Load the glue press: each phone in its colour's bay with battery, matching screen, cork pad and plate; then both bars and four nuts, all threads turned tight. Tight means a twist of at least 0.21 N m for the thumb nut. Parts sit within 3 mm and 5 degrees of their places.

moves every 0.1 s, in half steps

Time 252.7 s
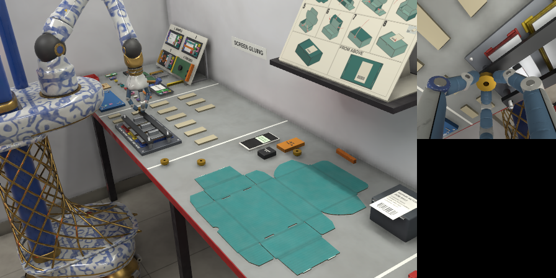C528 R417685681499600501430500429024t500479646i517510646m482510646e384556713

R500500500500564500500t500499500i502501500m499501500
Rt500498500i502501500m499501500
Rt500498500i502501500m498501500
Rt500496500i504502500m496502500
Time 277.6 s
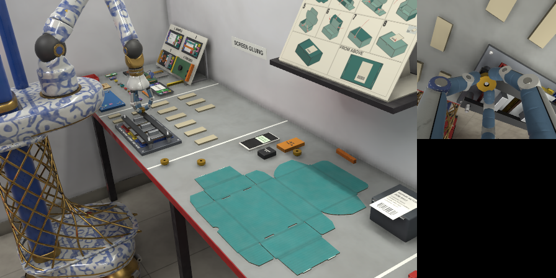C528 R417686681499600499549499413021t500481646i518501645m486513646e386553708

Rt501516492i474506489m511477488
Rt501516492i474507489m510476488
R499498496500522500500
R499498496500552500500t501516492i473508489m511475488
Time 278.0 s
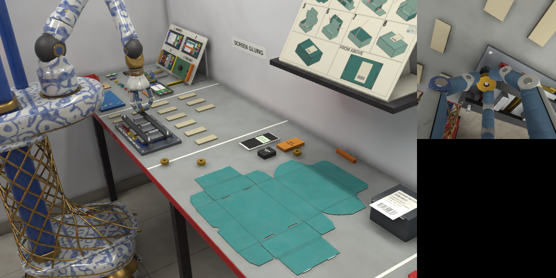C528 R417686681499600499543499410021t500481646i518502645m485513646e386554709

R499498496500546500500
R499498496500522500500
hold
Rt501517492m512474487
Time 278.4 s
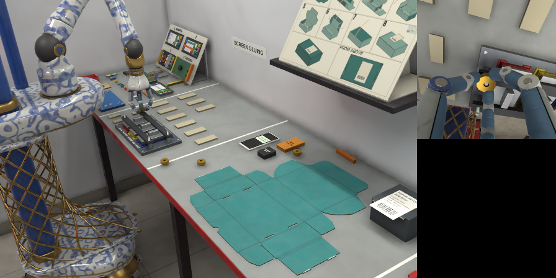C528 R417686681498600499524500403021t500481646i518503645m485513646e386555710

Rt501515493i476504490m514479488
Rt500507497i489500496m507492496
Rt500500499i500501500m500500501
Rt500499500i501501500m499500500
Rt500499500i501502500m498500500
Rt500499500i501503500m497500500
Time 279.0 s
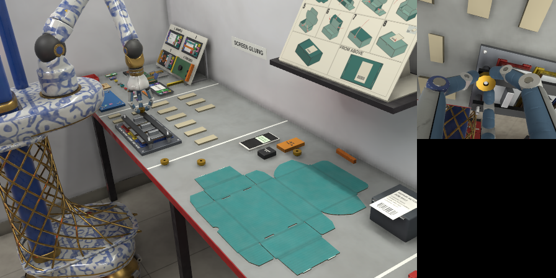C528 R417686681498600499523500403026t500478646i521502645m484514646e386554710

Rt500497500i502503500m496502500
Rt500497499i502504500
hold
Rm498500500
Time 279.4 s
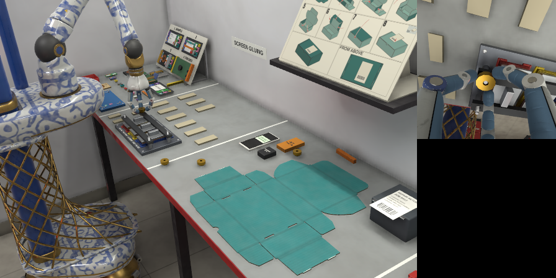C528 R417686681498600499523499403033t500475646i523506645m481516646e386554710

Rt500499501i501504501m498499500
R500482500t500499501i500505501m497498500
R500460500t500498501i501506501m497499500
R500454500500478500500t500498500m497500500e464472496
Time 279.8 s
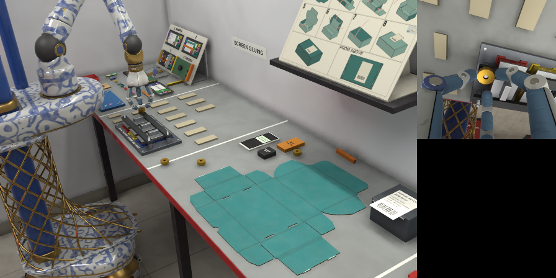C528 R417680681499600499525500403036t500474646i523511646m478514646e382552709

R502462499498444501500t500498500i501503500e470472487
R504472501498424501500i501502500e480474475
R505480502498416501500m499500500e487476471
R505484502498414501500e494478470
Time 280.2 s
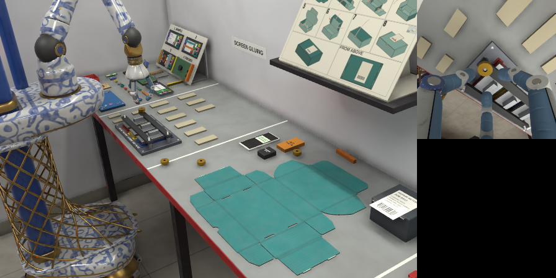C528 R418674681499600497575499433039t500472646i524514646m476514646e378546705

R505486502500412500500e495480470
R508488504500412500500
R510488503498412501500
R510490505498414501500
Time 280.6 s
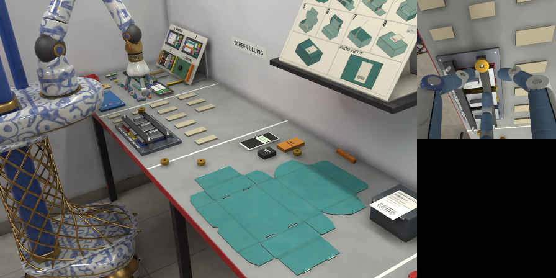C528 R420672682501600497600499495040t500472646i524514646m476514646e377541698

R510492505500414500500
R512492504500412500500
R514494503500412500500
R517496507500414500500
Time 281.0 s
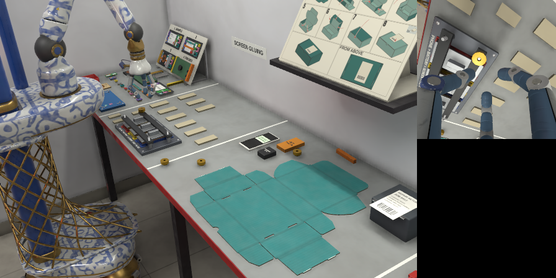C528 R423671683503600498581499558040t500472646i524514646m476514646e378539691

R520498508500416500500
R515500505498440501500
R507500502500476500500
R501500502
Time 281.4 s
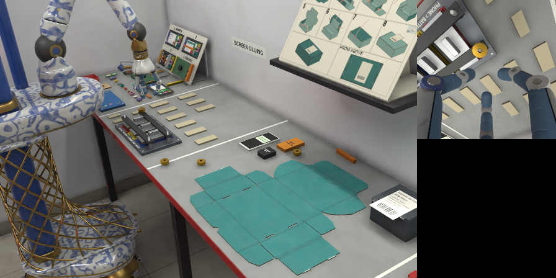C528 R425670684503600499556499583040t500472646i524514646m476514646e380539687

R498500501500500500500e499502509
hold
hold
hold
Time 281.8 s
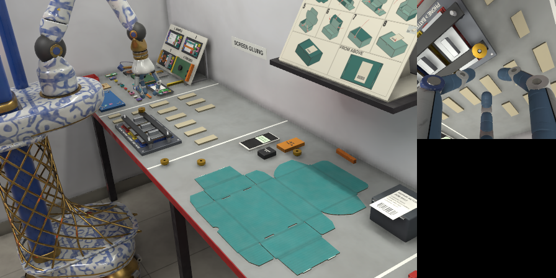C528 R425670684503600499556499583040t500472646i524514646m476514646e380539688

B500498500
B500494500
B500488500
B500482500
